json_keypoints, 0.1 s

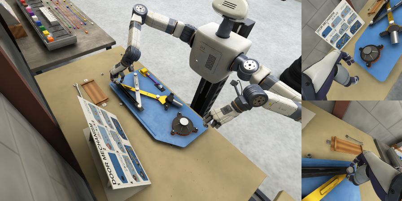R 593 -292 64, -1 0 -100, 86 -50 0, 15, tips 15 26 124, 15 69 125, 7 44 67, -10 40 59, -22 40 54. L 421 299 162, 0 -1 -100, -91 42 0, 47, tips 15 -16 124, 24 -78 125, 6 -78 125, -10 -41 66, -21 -39 60. Base. Camera 946 420 826, -43 -47 -77, -78 62 6
{"right": {"points": [593.2, -291.8, 183.8, 577.3, -283.5, 63.8, 607.9, -301.2, 63.8], "thumb": [15.0, 25.8, 124.0], "index": [15.2, 68.5, 125.4], "middle": [6.8, 43.9, 67.4], "ring": [-9.8, 40.4, 59.3], "little": [-21.8, 40.2, 54.3]}, "left": {"points": [421.4, 299.7, 282.2, 391.2, 313.1, 162.1, 451.5, 284.9, 162.3], "thumb": [15.3, -16.1, 124.4], "index": [23.9, -77.6, 125.3], "middle": [6.3, -77.6, 125.3], "ring": [-9.8, -40.6, 65.8], "little": [-21.1, -38.8, 60.0]}, "base": [0.0, 0.0, 0.000]}

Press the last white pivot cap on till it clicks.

{"right": {"points": [593.2, -291.8, 184.8, 576.9, -283.3, 64.8, 608.2, -301.4, 64.8], "thumb": [15.2, 26.1, 124.0], "index": [15.2, 68.8, 125.4], "middle": [5.8, 43.9, 69.4], "ring": [-9.8, 41.4, 64.4], "little": [-20.8, 39.2, 58.3]}, "left": {"points": [421.4, 299.7, 282.2, 391.3, 313.1, 162.1, 451.4, 284.9, 162.2], "thumb": [15.4, -16.2, 124.4], "index": [23.9, -77.5, 125.3], "middle": [6.4, -77.5, 125.3], "ring": [-9.8, -40.7, 65.8], "little": [-20.9, -38.7, 60.0]}, "base": [0.0, 0.1, 0.000]}
